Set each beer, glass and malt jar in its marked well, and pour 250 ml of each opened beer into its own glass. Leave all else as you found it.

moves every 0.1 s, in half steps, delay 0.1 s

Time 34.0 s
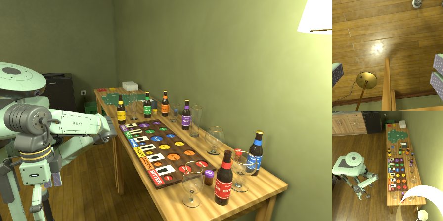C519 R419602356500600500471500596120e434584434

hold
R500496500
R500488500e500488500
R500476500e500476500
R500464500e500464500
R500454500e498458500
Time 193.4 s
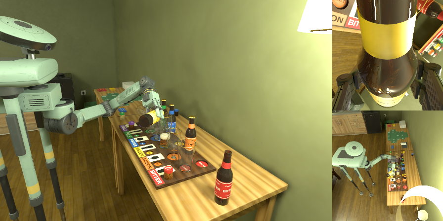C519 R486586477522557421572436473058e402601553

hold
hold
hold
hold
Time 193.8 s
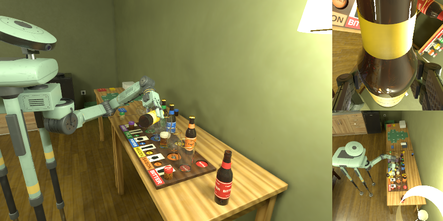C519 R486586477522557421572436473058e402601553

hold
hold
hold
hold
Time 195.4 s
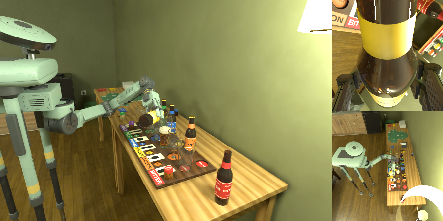C519 R486586477522557421572436473058e402601553

hold
hold
hold
hold
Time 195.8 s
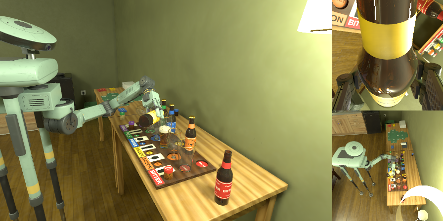C519 R486586477522557421572436473058e402601553

hold
hold
hold
hold
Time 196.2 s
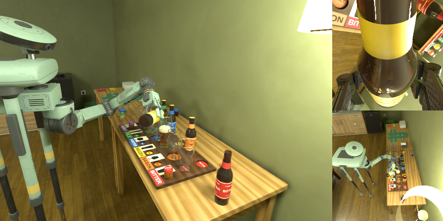C519 R486586477522557421572436473058e402601553

hold
hold
hold
R498516500514500495500
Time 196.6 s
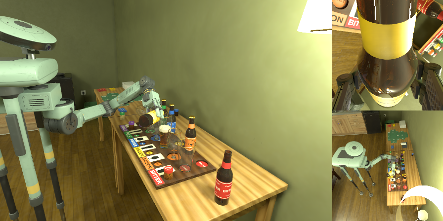C519 R486586477522557421572436473058e402601553

R498532498529500488500
R498538500535500484500
R500534502535500484500
R502534506535500484500
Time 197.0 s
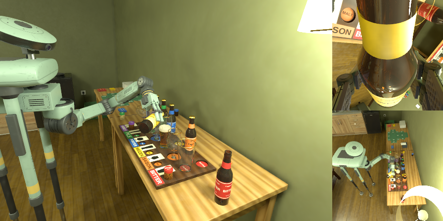C519 R486594477529571436565437459058e400596554

R503532508535500484500
R503520508535500484500
R502508506535500484500
R500500502537500485500
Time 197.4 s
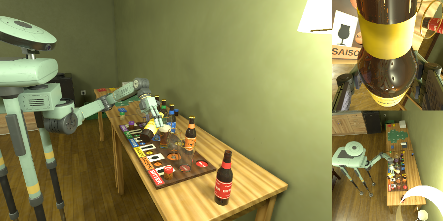C519 R486598478536580453559441445058e399588555

R500500502535500484500
R500498502535500484500
R500498504533500484500
R500498504535500484500e505454490
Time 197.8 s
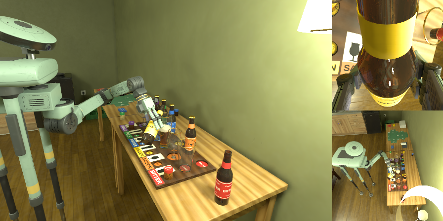C519 R486599478546585475553451431058e399577554

R502498502535500484500
R502498502535500484500
R500498502535500484500
R500498502535500484500
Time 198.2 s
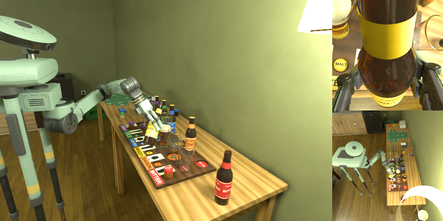C519 R487599479556583496548464420058e400567551

R500496502535500484500
R500496502535500484500
R500496502535502484500e525476480
R500498502535502486500e537494483
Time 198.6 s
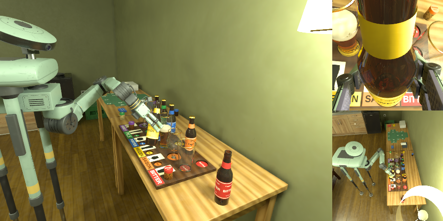C519 R487598480565574517545481413058e403558547

R500498502533500486500e543504483
R500498500529500486500e541508483
R500498500521500489500
R500498500515500493500
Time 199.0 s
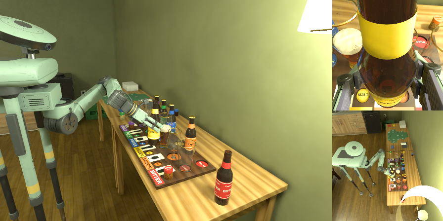C519 R487598480572561532543496410058e410559544

R500498500510500497500
R500498500
hold
hold
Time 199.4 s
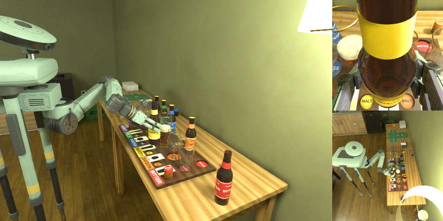C519 R487598480574558535543501410058e411557543

hold
hold
hold
hold
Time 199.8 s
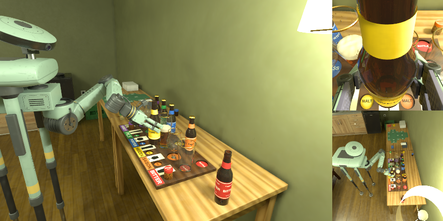C519 R487598480574558535543501410058e411557543

hold
hold
hold
hold
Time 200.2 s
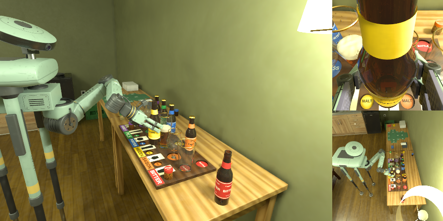C519 R487598480574558535543501410058e411557543

R489490517500498498500
R477480537
R464468560500496500500
R459460571500496500500
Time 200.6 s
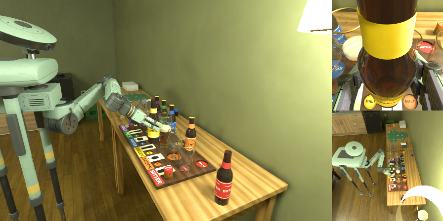C519 R483594487573557536544500410058e402558547

R454456581500494500500
R448454589500494500500
R445456592500494500500
R447458593500494500500
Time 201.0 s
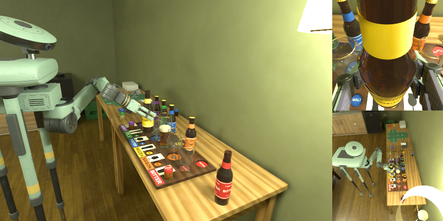C519 R473585504572558538547500412058e379565555

R447462593502494500500
R445466596502494500500
R443476598500494500500
R443484598500492500500
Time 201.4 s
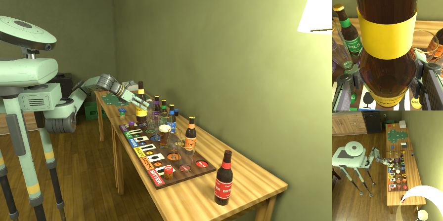C519 R463579521571558541550501413058e356575556

R443492598
R443496598500494500500
R443500596500494500500
R443500598500492500500
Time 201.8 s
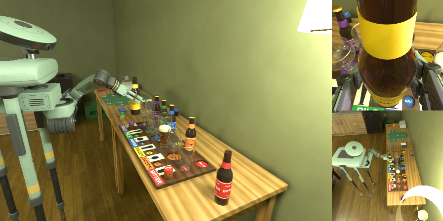C519 R450578544569558544554500416058e338589552

R443504596500494500500
R443508598500494500500
R445522594500494500500
R450536589502494500500
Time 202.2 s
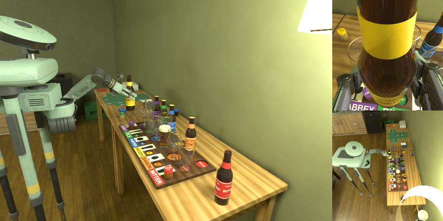C519 R439580565567558547557500418058e327601546

R452550583502494500500
R452558581500492500500
R455562575
R457564571500494500500
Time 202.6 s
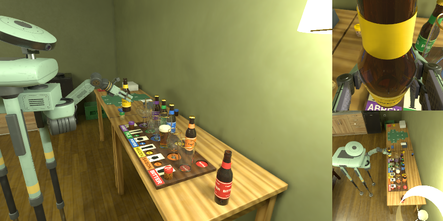C519 R429592582565557549560500420058e321615538

R461564565500494500500
R461566563500494500500
R461566563500494500500
R464562562e506556472
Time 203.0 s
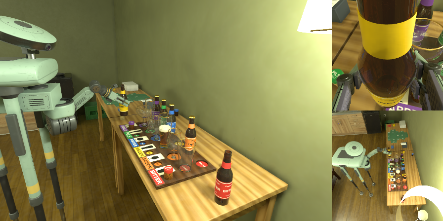C519 R422604594564557552563500422058e318626531

R466562558500496500500e528572478
R470564550500496500500e532570478
R480560533e522554477
R489546515e519542479
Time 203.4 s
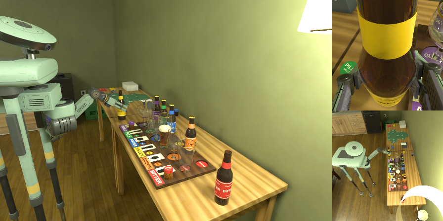C519 R416618605562557553565500424058e323640526

R498526504e517528489
hold
R500500500
hold
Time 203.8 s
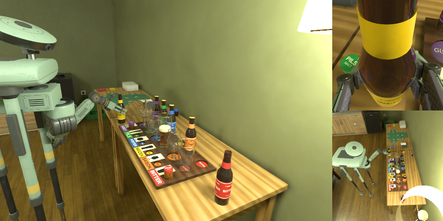C519 R415623606562557554565500424058e325644525

hold
hold
hold
R500502500
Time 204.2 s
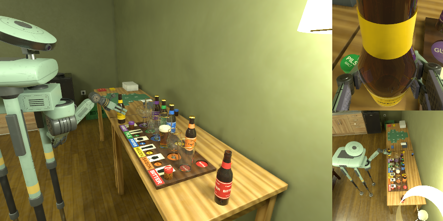C519 R415623606562557554565500424058e325644525

R500506500
R498508500
R498506498
R500504498
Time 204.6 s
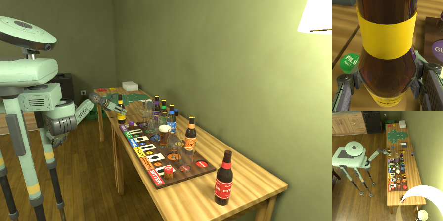C519 R415624607562557554565500424058e325645524

R500504500
R500502500
hold
hold
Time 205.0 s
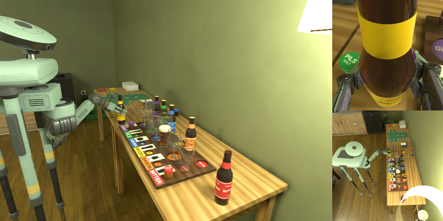C519 R415625606562557554565500424058e325645524

R500502500498498500522
hold
R500500500500500500500
hold
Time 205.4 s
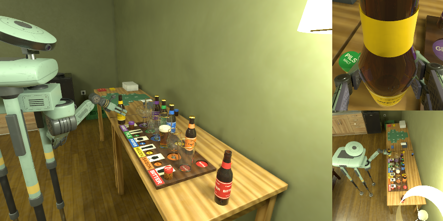C519 R415625606562557554566500425073e326645524

hold
hold
hold
hold
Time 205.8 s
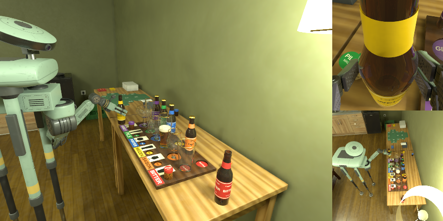C519 R415625606562557554565500424080e325645524

R485494487e505512490
R470488472e511526481
R457476461e518534477
R451466458500500502497e517526485
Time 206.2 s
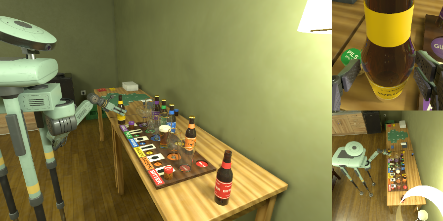C519 R410622602562557554565500424080e327650520

R456448463498500504500e500494506
R472430474496502504491
R494416494494502506500
R511412511491500509491
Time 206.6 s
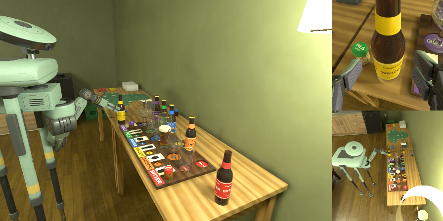C519 R403611596561559553565500424071e325643525

R525414522491500511500
R528420524491500509491
R528426524493500508500
R528430524493500508495
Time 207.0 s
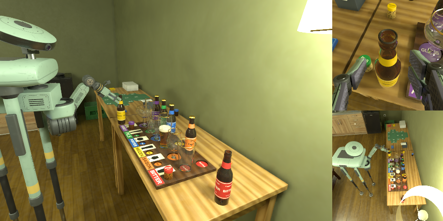C519 R409592601556567548565500424059e327621540

R525442522495500508500
R519456515496498504500
R509474509498498502500
hold
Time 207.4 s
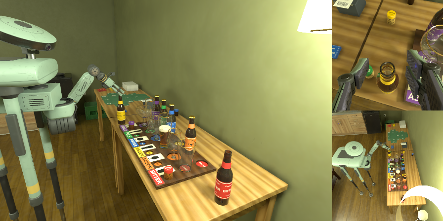C519 R412583604553571546565500424056e331609547

hold
hold
hold
R502520504502500500497
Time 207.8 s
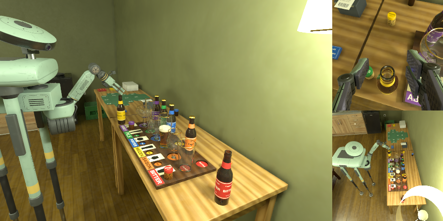C519 R413582604553571546565500424056e331609547

R506540506
R507554509
R507556509500502498494
R508550507
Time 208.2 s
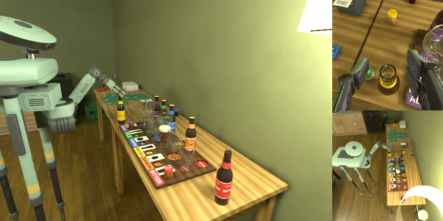C519 R414590606553571547565501424056e331616544

R506538504
R502520502
R500508502
hold
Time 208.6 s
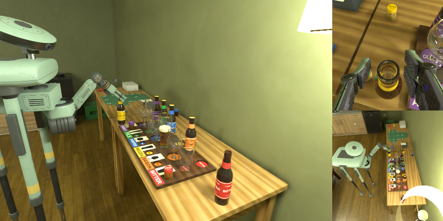C519 R415597607554570546565500424050e331620543

R500500500500500500467
hold
hold
hold
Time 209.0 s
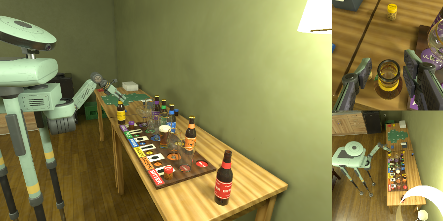C519 R415597607554570546565500424038e331620543

hold
hold
hold
hold
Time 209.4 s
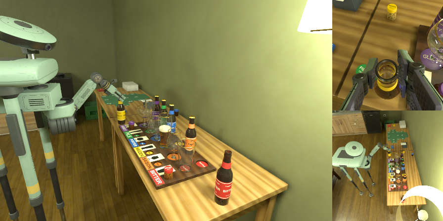C519 R415597607554570546565500424029e331620543

hold
hold
R500494500498500500500
R500486500498500498500
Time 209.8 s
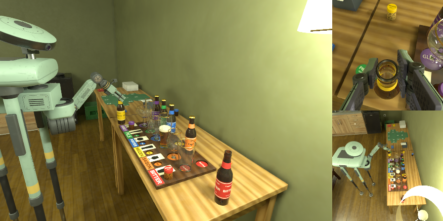C519 R415597607554570546565500424028e331620543

R500476500498500496500
R500470500496500494500
R500468500494500496500
R500472500496500496500
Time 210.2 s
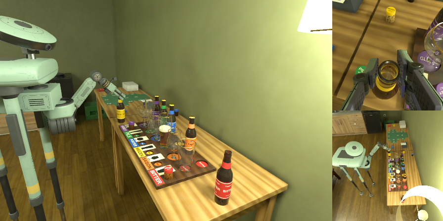C519 R415593607557570544565495424027e332617545

R502480498
hold
hold
R498500500
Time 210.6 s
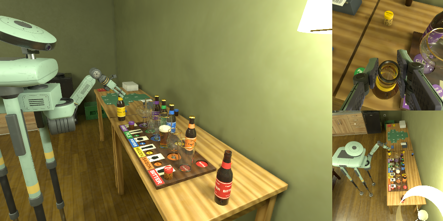C519 R415589607558570543565494424027e332615545

hold
hold
R511480493498500500500
R521458483
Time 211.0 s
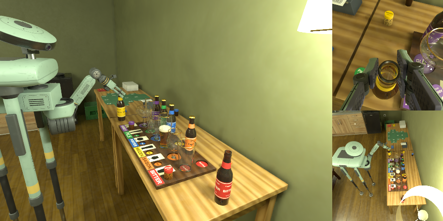C519 R415589606558570543565493424027e332614546

R534432474500502500500
R540418469500504498500
R547408463
R551402459502504500500e529412522
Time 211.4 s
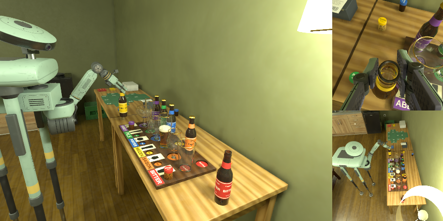C519 R423573600559570541563492423027e337601551

R553398460502504500500
R553398462502504500500e527402510
R553400462500504498500
R553402460502504498500e532400498
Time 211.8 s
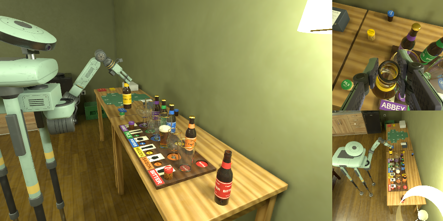C519 R434553592559570539561493421027e344581554

R555402456500504500500e533396490
R559406454502504500500e541400487
R566418450502504498500
R574432447502504498500
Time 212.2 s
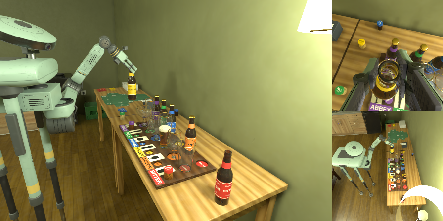C519 R447534582561570538559493419027e353561551

R580450439500504500500
R587470434500504500500
R591486430e567474495
R593496430502504498500e576486497
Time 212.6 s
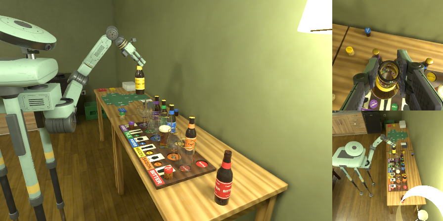C519 R462527571561570536557493418027e367551549

R595498426500506500500
R591500428
R593498426500504500500
R591498430
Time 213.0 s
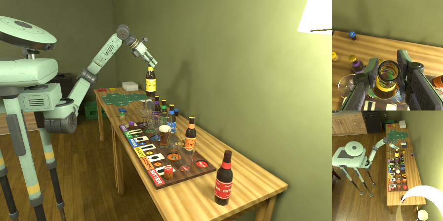C519 R481527556562570535555493417027e383547547

R593498428500504500500
R593498428500504498500e590492472
R591502430500506498500e598508475
R591510430
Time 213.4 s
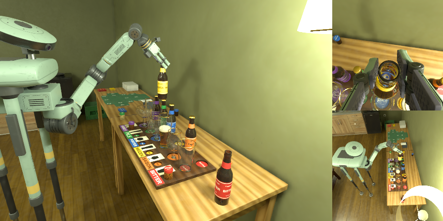C519 R501526541563570533552493415027e401544541

R589524432500504500500
R583542436500504500500e568516475
R568568449500506500500e554540496
R551590461500506500500
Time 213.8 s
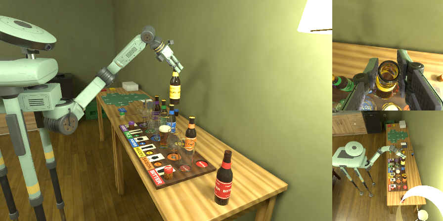C519 R520535526564570531549493413027e415548536

R532602476500506500500
R515606485
R504606494500504502500
R500602500500504502500
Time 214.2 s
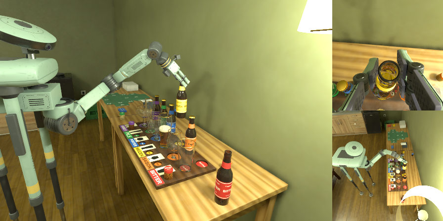C519 R525554523566570529547493412027e415559542

R500604500498504502500
R500600500498504502500
R498594500e490560521
R498592500500502502500e493558518
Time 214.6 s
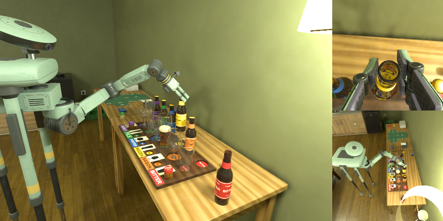C519 R525576523566570527545493411027e412571547

R498574500e491544513
R498556500
R498528500
R500510498500502500500
